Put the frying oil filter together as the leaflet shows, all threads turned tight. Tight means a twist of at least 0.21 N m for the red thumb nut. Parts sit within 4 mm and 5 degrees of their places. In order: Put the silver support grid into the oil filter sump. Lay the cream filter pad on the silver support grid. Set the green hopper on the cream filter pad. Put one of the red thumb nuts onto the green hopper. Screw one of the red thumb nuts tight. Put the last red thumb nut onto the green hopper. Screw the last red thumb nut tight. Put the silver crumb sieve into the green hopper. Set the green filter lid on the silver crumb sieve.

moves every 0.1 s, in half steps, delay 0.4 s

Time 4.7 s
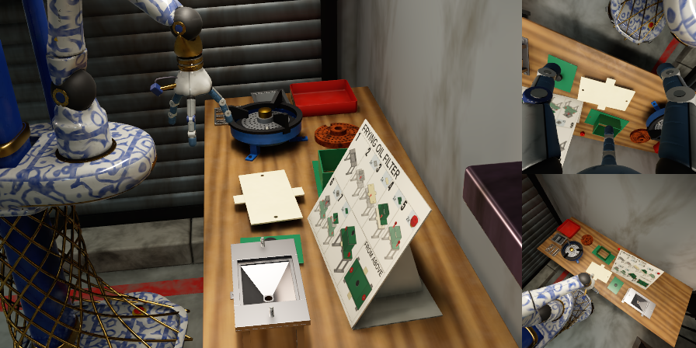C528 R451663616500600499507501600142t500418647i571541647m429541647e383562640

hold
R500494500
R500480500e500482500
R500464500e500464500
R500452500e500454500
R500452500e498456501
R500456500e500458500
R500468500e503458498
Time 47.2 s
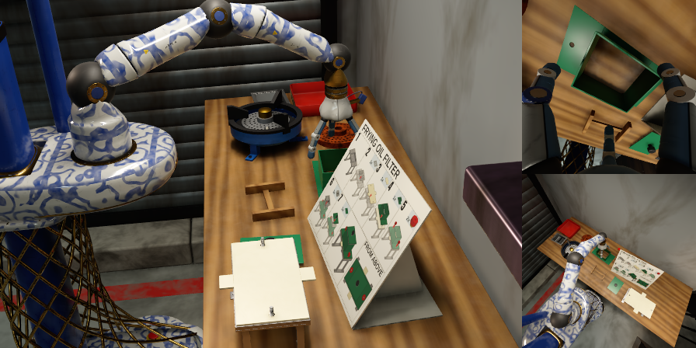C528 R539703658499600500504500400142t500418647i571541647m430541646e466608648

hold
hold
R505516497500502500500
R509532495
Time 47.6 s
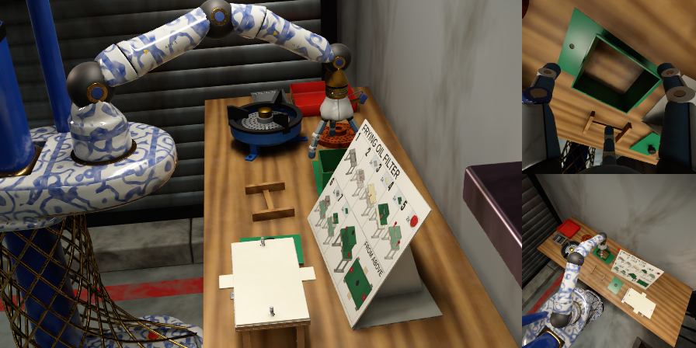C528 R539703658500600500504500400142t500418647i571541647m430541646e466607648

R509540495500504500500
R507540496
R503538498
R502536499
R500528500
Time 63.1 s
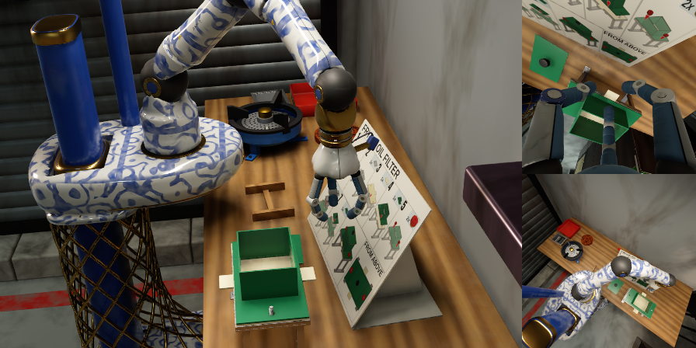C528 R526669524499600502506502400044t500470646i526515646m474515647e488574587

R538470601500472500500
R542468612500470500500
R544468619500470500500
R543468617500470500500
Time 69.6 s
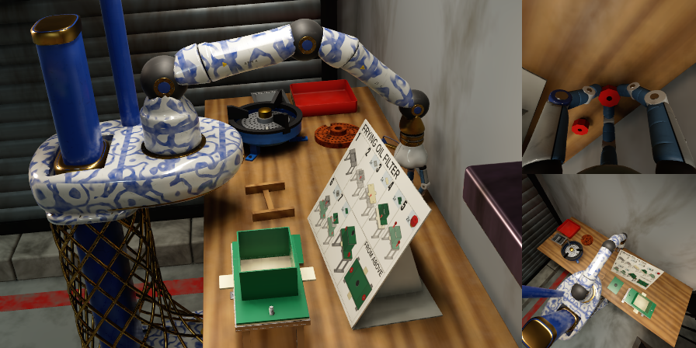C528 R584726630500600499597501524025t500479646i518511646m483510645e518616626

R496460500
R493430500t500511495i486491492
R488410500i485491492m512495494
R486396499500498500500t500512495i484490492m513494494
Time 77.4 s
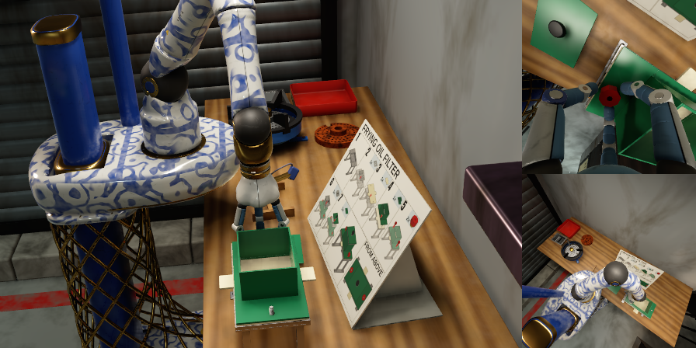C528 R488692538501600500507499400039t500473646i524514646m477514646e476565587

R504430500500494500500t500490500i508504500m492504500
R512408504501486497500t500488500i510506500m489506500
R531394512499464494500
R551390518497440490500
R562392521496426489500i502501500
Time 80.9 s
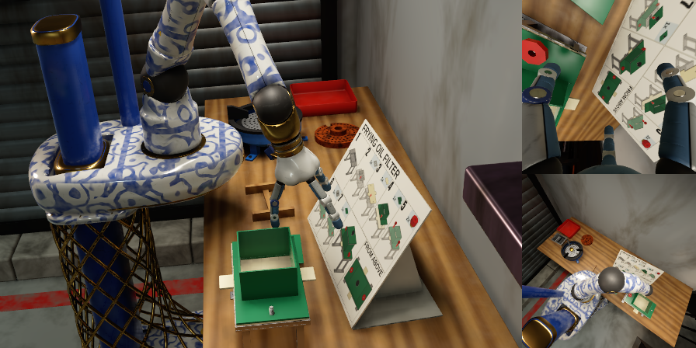C528 R515681540527596502596473506142t500418647i571541647m429541647e468561585

R447502471
R450500486
R471498518t500495498
R494498544t500497499
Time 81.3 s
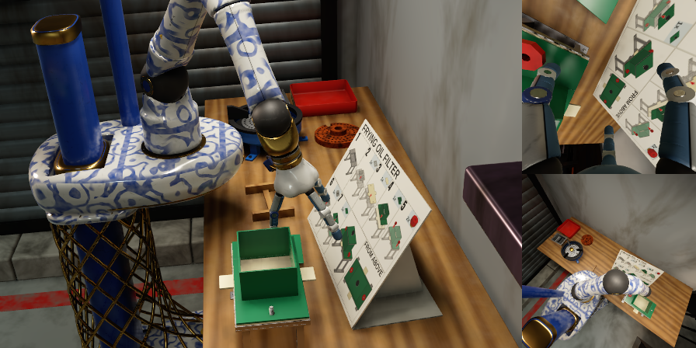C528 R512686537528596502596472507142t500419647i571541647m429541647e467563580

R509500550t500499500
R519500547
R534500533t500509504
R543500514t500512505
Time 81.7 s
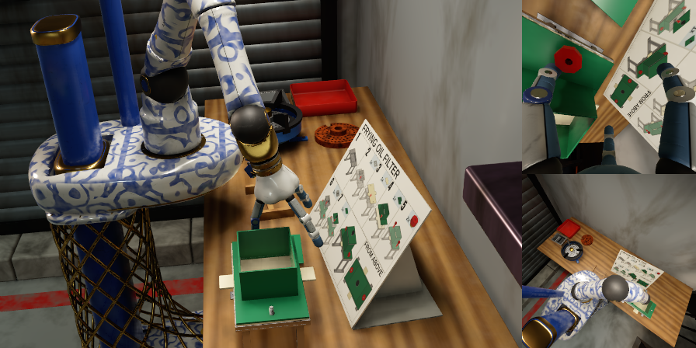C528 R504686536528596502596472508142t500416646i571541647m429541647e463561581

R534500482t500514505
R513500455t500512504
R492500444
R481500453t500498500
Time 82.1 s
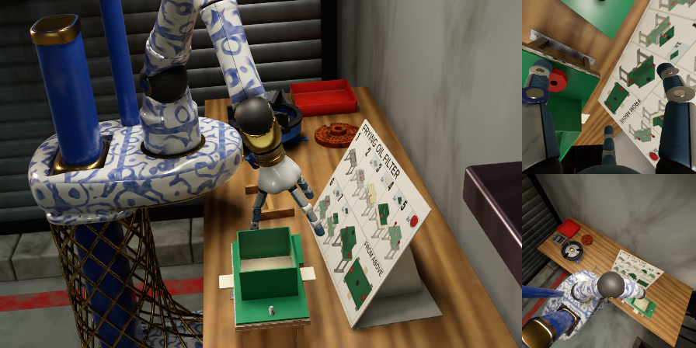C528 R508686545527596502596473507142t500410643i571541647m429541647e465561584

R468500470t500494499
R461500486t500491498
R472500515t500490497
R491500543t500490496
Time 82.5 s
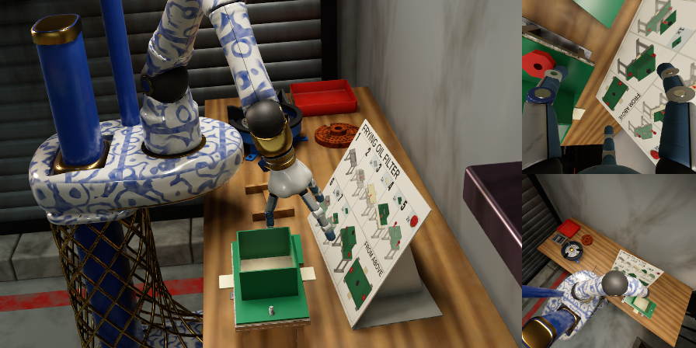C528 R510686537527596502596472507140t500429650i571541647m429541647e466563580

R509500553t500494497
R521500550
R534500533t500506503
R543500514t500509504
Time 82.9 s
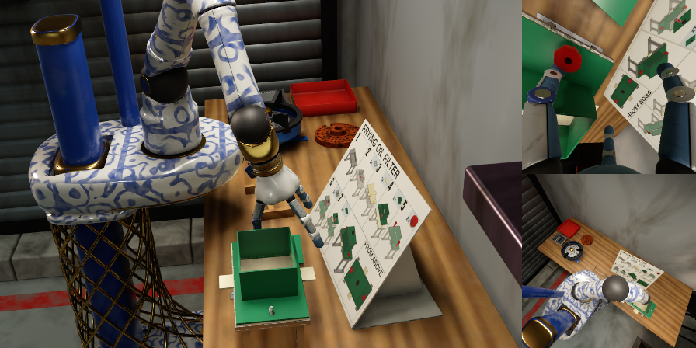C528 R504686535528596502596472507142t500421648i571541647m429541647e463562579

R531498481t500511505e524512497
R512498453t500511504
R494500440t500507503
R481502446
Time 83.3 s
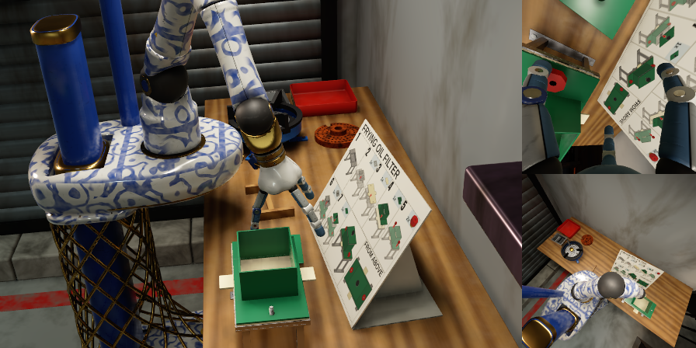C528 R508686545527596502596473507142t500409643i571541647m429541647e465561584

R466500467t500494498
R459500487t500492497
R473500517t500490496
R494500544t500491497
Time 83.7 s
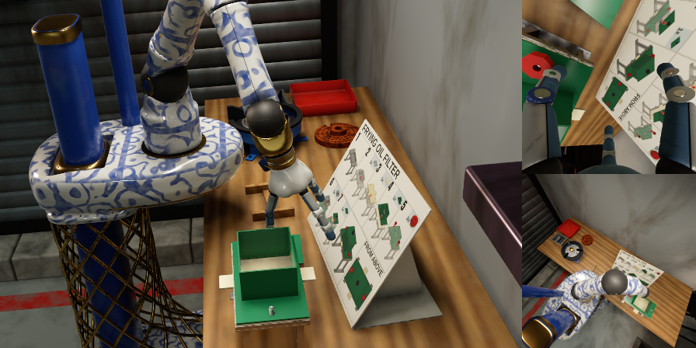C528 R511686537527596502596473506141t500428650i571541647m429541647e467563580

R508500551t500495498
R518498550
R534500533t500506503
R543500514t500509504
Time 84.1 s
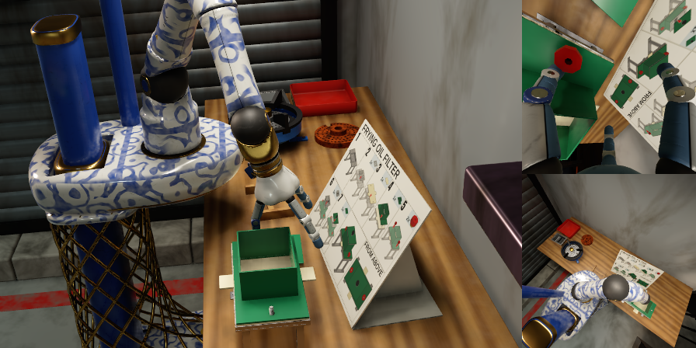C528 R504686536528596502596472508142t500417646i571541647m429541647e464562581

R531500481t500511505
R512500453t500511505
R494500440t500507503
R481502446499498498500t500499500
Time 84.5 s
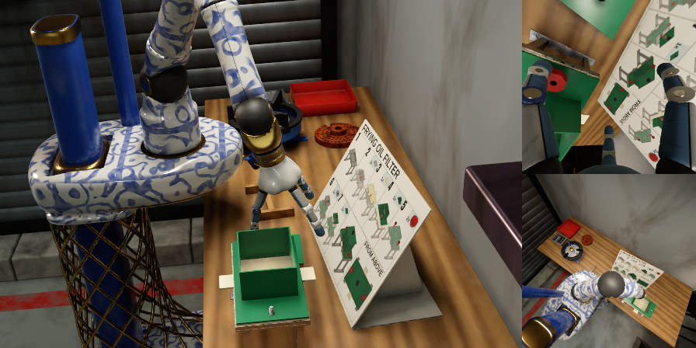C528 R508686545527596502596473507142t500409643i571541647m429541647e466561584

R466500467t500493498
R459498487t500491497
R473500517t500490496
R491500543t500491496
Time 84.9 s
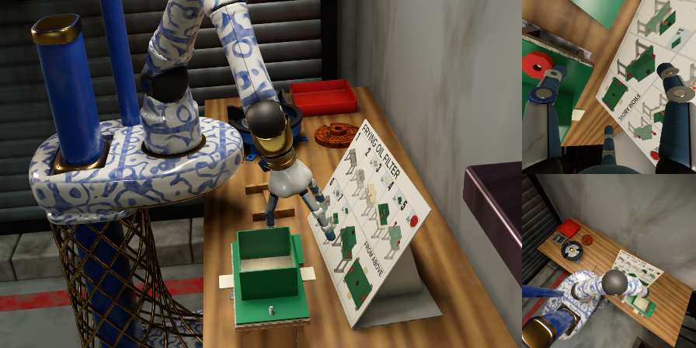C528 R511686537527596502596473506141t500427650i571541647m429541647e467563580

R507500554t500494497
R517500548
R516500526t500506503
Rt500508504
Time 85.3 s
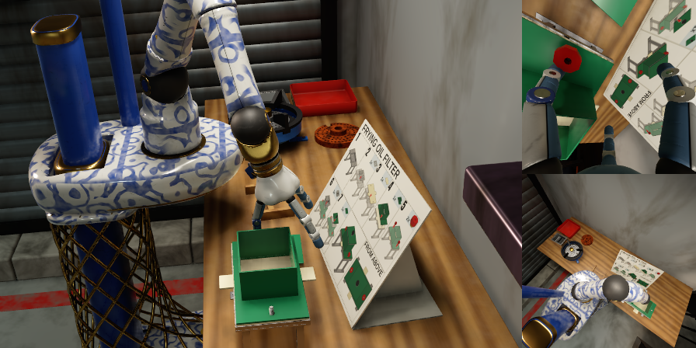C528 R504686536528596502596472508142t500417646i571541647m429541647e463562580

Rt500509504
Rt500510504
R506498499t500510504
R523498503t500510504
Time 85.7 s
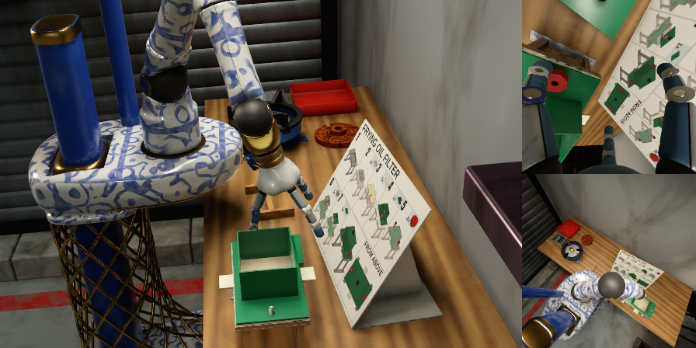C528 R506687544528596502596472507142t500411643i571541647m429541647e464560583

R537500503t500509503
R531500481
R511500456t500501500
R494500448t500496499
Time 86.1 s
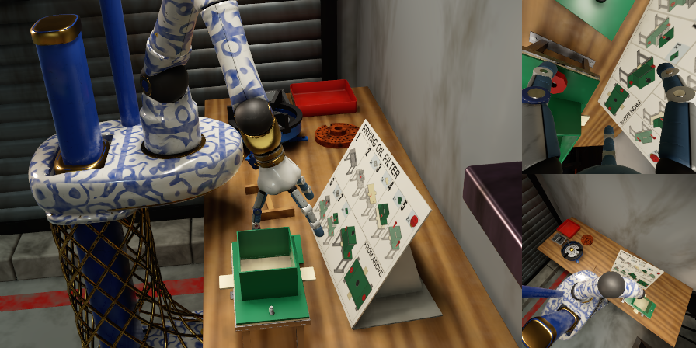C528 R506686545527596502596473506142t500416646i571541647m429541647e464560584

R483502452t500492498
R468502463t500489497
R457502479t500489496
R462502499
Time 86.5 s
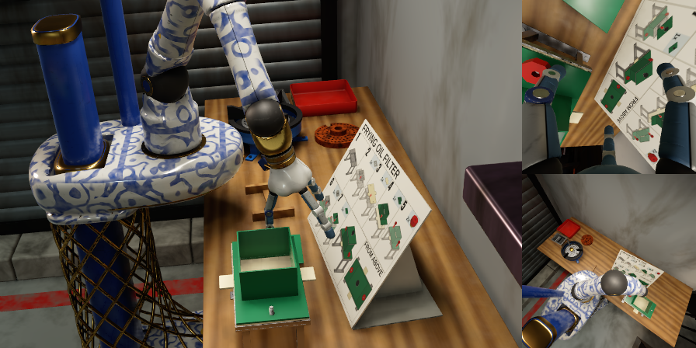C528 R511686540528596502596472507142t500427649i571541647m429541647e467563581

R476504514t500500499
R499504522t500502501
R517502520
R530502519
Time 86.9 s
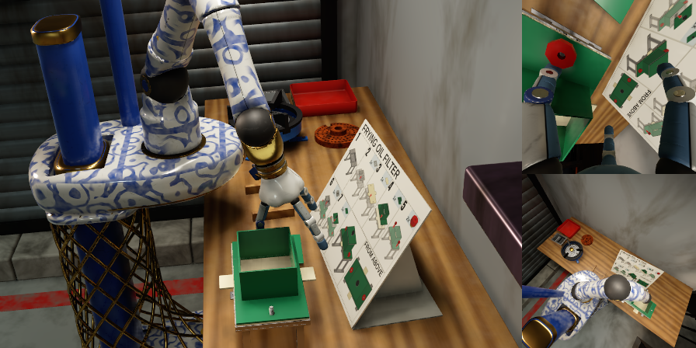C528 R504687533528596502596472507142t500416646i571541647m429541647e464563578

R534502522t500503501
R534502526t500509504
R534500529t500517507
R526498528t500524511
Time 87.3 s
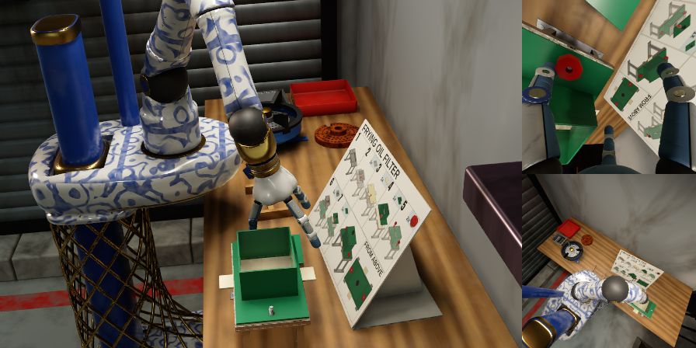C528 R504688537528596502596472507142t500415645i571541647m429541647e464562579

R521498523t500532515
Rt500538517
R518498499t500540516
Rt500535511
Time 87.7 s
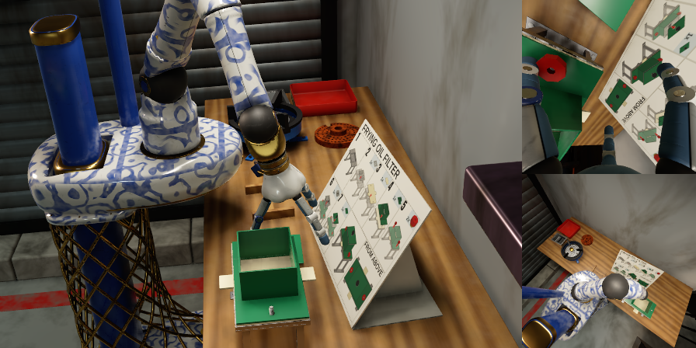C528 R508688541527596502596473509142t500396634i571541647m429541647e466562581

Rt500504501
Rt500485496
Rt500480495
R499500505t500486496
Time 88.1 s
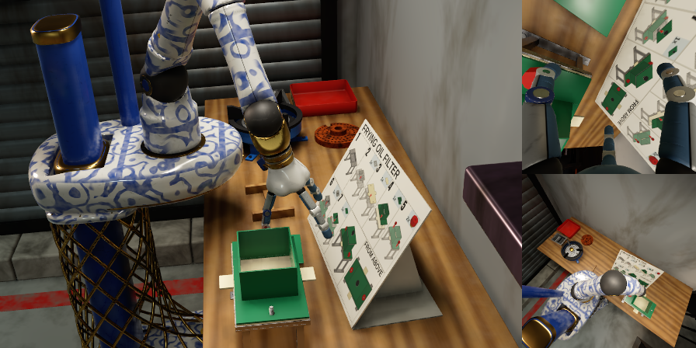C528 R511688544527596502596472505141t500427650i571541647m429541647e467562582

R493496519
R478496522t500495498
R456496508
R448500480
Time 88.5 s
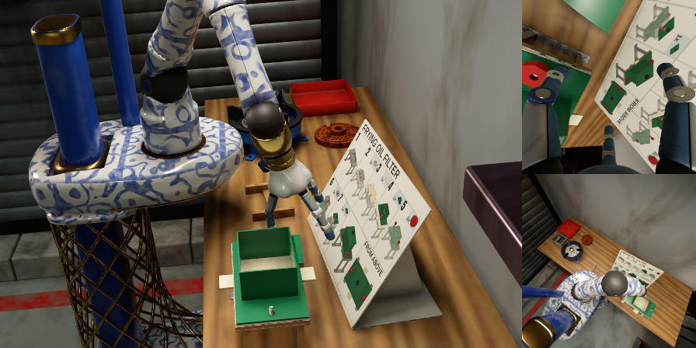C528 R511688543528596502596472507142t500423648i571541647m429541647e466562582

R461502444t500501500e495510477
R491502438t500501500
R517502471
R531500505
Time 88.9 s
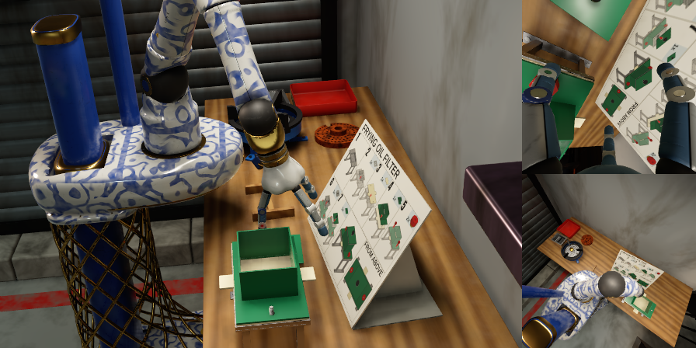C528 R505687546528596502596472507142t500418646i571541647m429541647e462560582

R535500519
R537500522
R535500528t500511506
R530498531t500519509
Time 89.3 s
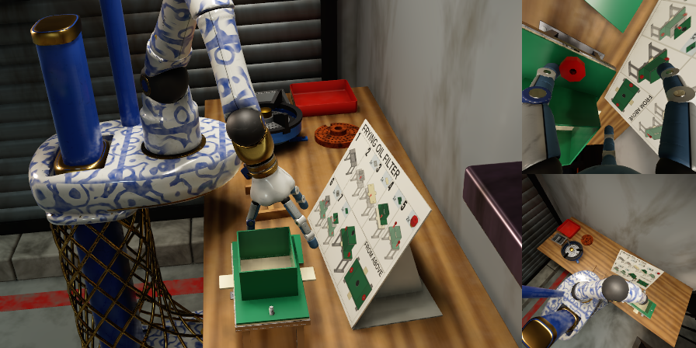C528 R503688537528596503596472507142t500418646i571541647m429541647e464563579

R522498533t500526513
R518498526t500535516
Rt500540518
Rt500544517
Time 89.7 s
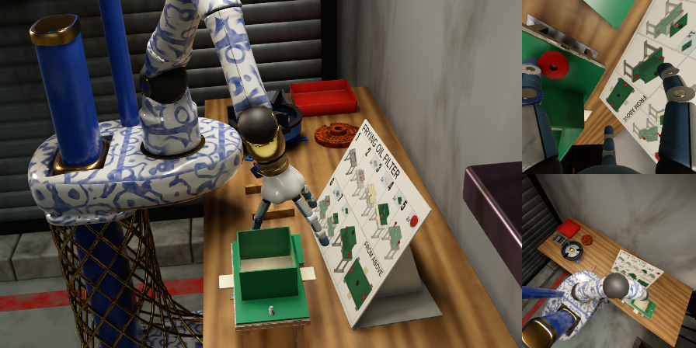C528 R508688539527596502596473510142t500397635i571541647m429541647e466563581

Rt500545516
Rt500545513
R508500490t500540510
R476498496t500496499
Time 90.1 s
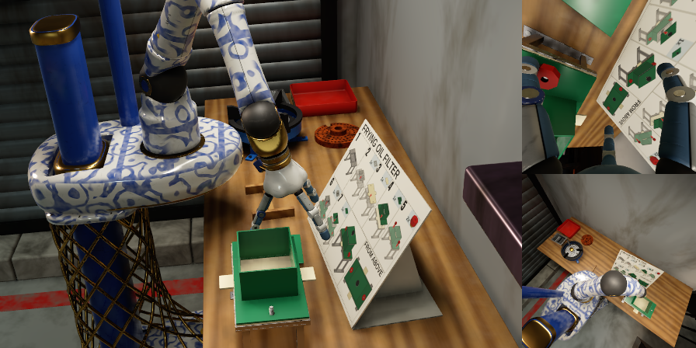C528 R509688544527596502596473507142t500400637i571541647m429541647e467562583

R461492505t500476495
R470492516t500474494
R483482518t500476494
R490454506t500478493
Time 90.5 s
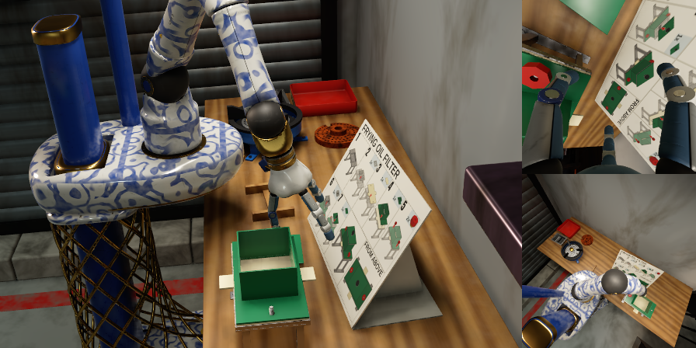C528 R511688543527596502596473506129t500445653i571540647m429541647e467562583

R497448499t500485494
R502468499t500498499
Rt500504502
hold
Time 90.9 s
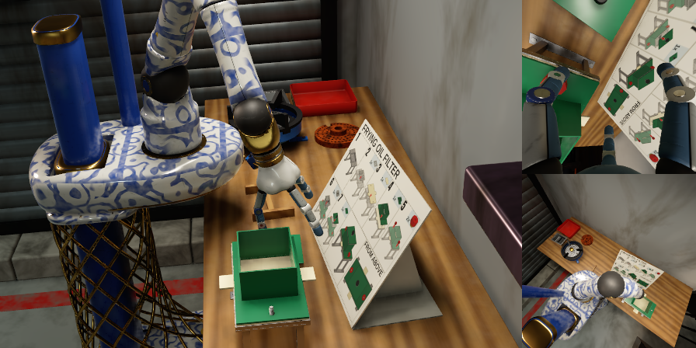C528 R505685545528596502596472507142t500421648i571540647m429541647e461558587

hold
R501482502
R505462504t500504500i498499500m502499500
R522452522499500503500t500509500i493496500m507496500
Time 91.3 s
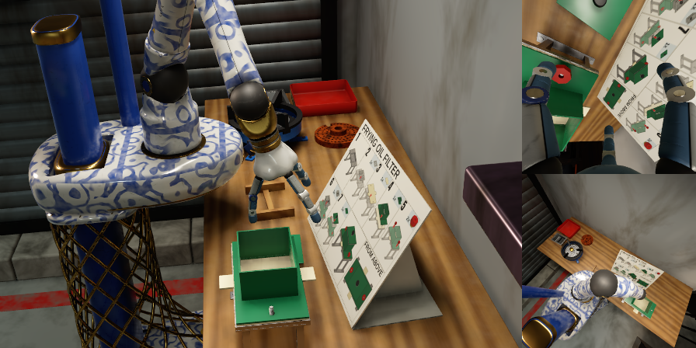C528 R505679545528596502596472507142t500415645i571540647m429541647e460557589

R547452544500502504500t500512500i490494500m510494500
R573454563501504506500t500511500i490495500m509495500
R589458577501504506500t500508500i491495500m509495500
R596460585500502507500t500506500i491495500m509495500
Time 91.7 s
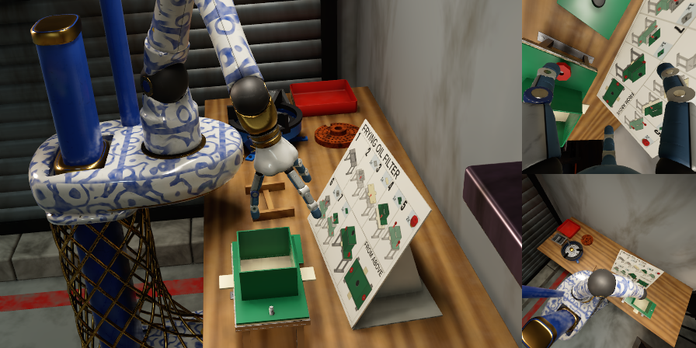C528 R505675546528596502596472507142t500418647i570540647m430541647e458555592

R594460586500502507500t500505500i491495500m509495500
R593460584501504506500t500505500i491495500m509495500
R595460583503504505500t500507500i491495500m509495500
R596462585500504504500t500507500i490495500m509495500
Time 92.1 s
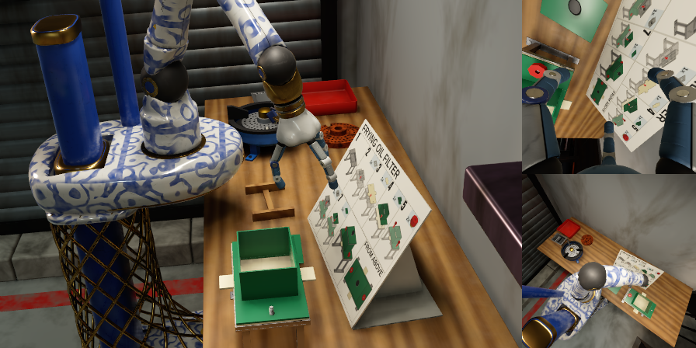C528 R522664560524597501597476505117t500433647i557533647m442533647e460553603

R596462585500504504500t500508500i490494500m509495500
R594460586501504506500t500508500i490494500m510494500
R594462581501504506500t500508500i490494500m510494500
R589472577500504504500t500508500i489494500m510494500
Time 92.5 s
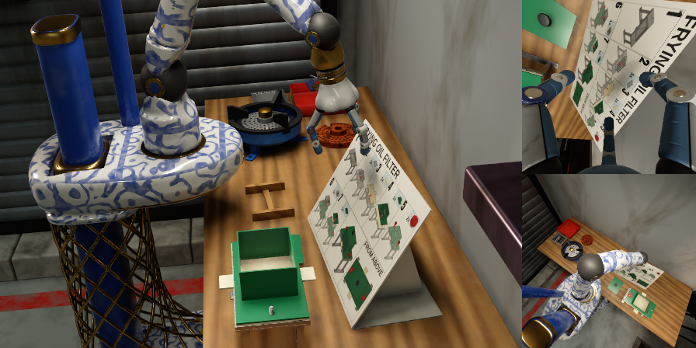C528 R539656576519598501598481503099t500439647i548528647m452528647e465554607

R583488571500504504500t500509500i489494500m511494500
R571512560500504504500t500512499i495497499m505497499
R561536547500502504500t500512499i496497499m506497499
R549564531502502503500t500512500
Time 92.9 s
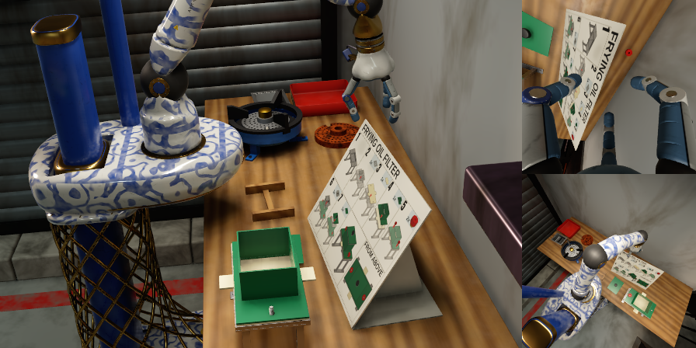C528 R559648593514599500599486500075t500449647i537521647m462522647e476559612

R536588518502504503500t500502499i494496498m507496498
R526610508500504504500t500511497i481489493m519489493
R520624502500504504500t500503500i500500501m500500501
R517630497500504504500t500508498i495497498m506497498
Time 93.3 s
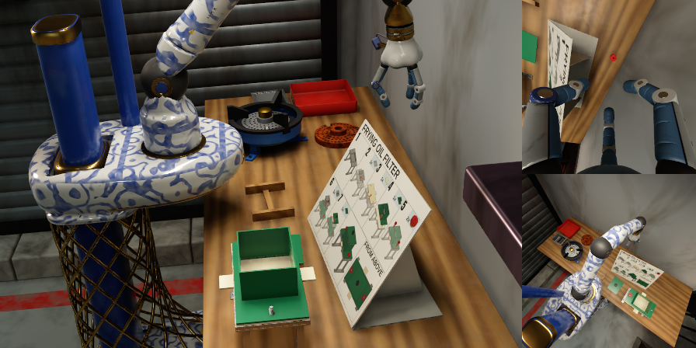C528 R576652608509600500600491497051t500463646i528516646m472516646e493571617

R516628495500504504500t500499502i510506504m490505504
R515624498500504504500i506504502m494503502
R513614499500504504500t500497502
R511594498499502503500
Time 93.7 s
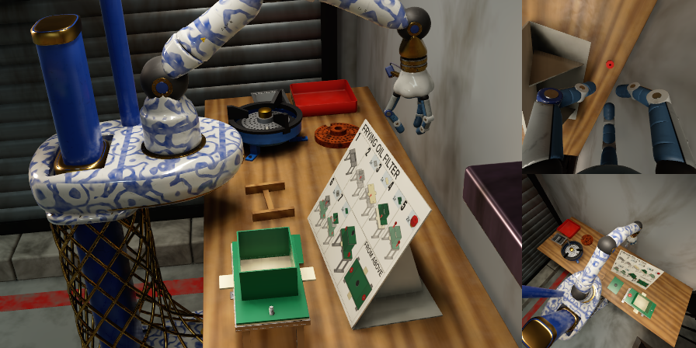C528 R582676610505600500600495494031t500471645i518510644m482511644e505585617

R508574498499502503500
R504548500
R503530501
R502512499
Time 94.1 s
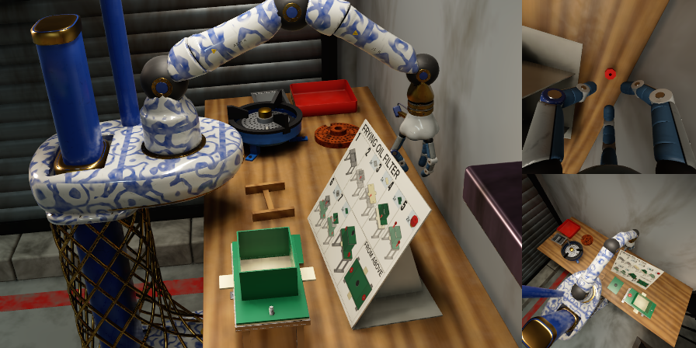C528 R585698609501600500600499491042t500471647i525514646m476514647e512598617

hold
hold
hold
hold
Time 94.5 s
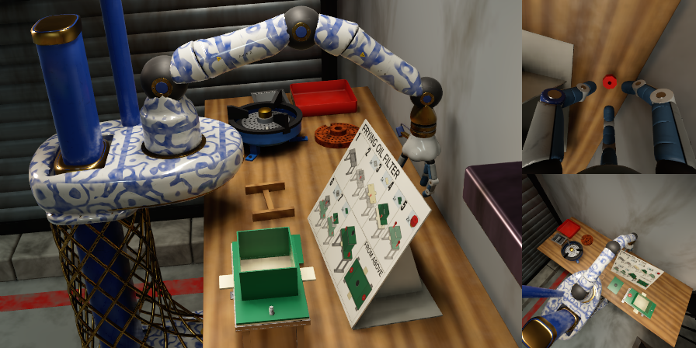C528 R586710609499600500600501490043t500470647i526515647m475515647e516607617

R500500500
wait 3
R501516497500502500500
R503532493
R505542492
R504542495
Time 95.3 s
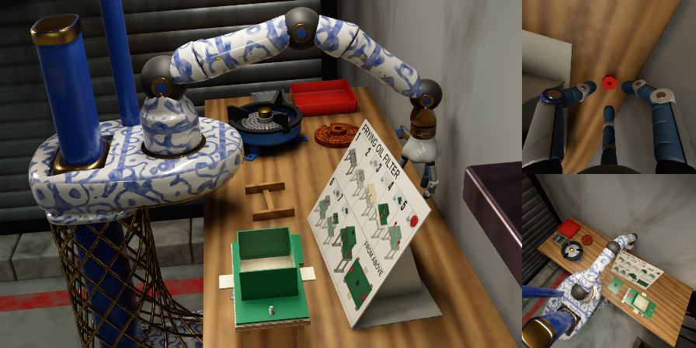C528 R586711609500600500600500490043t500470647i526515647m475515647e516607617

R501542497
R501536497
R499530498
R500522500
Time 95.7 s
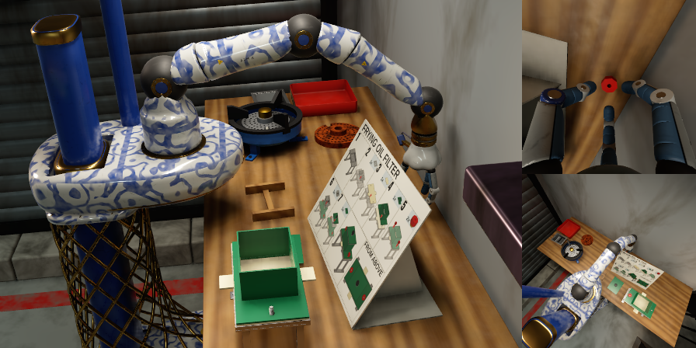C528 R587718608500600500599500490043t500470647i526515647m475515647e518614616

R500512500
hold
hold
Rt500503500i498499500m503498500
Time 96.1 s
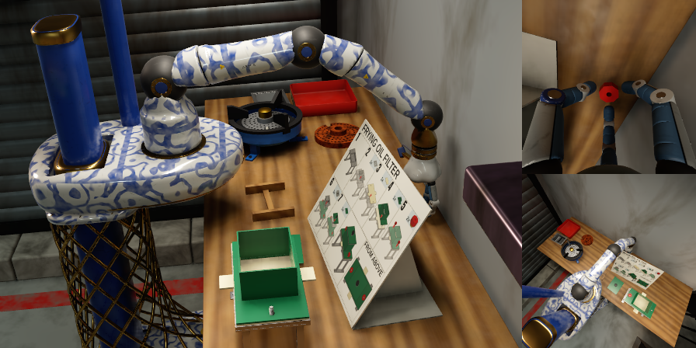C528 R587725607500600500599500490043t500470647i526515647m475515647e519619615

Rt500505500i496497500m505497500
Rt500505500
Rt500505500i496497500m505497500
Rt500505500i495498500m504498500
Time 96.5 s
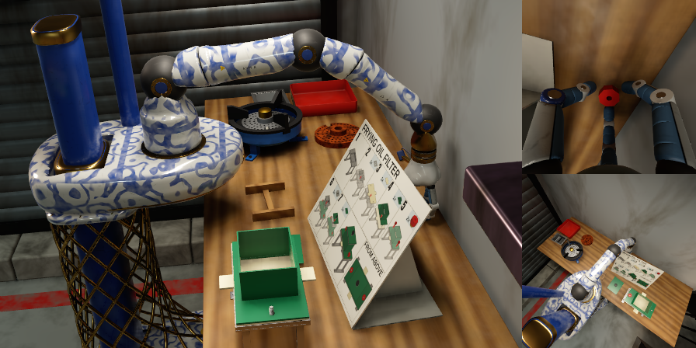C528 R587726607500600500599500490042t500470647i525515647m475514647e519619615

Rt500505500i495498500
Rt500506498i492496497m508495497
Rt500512494i485491492m516491491
Rt500512494i484490491m517490491
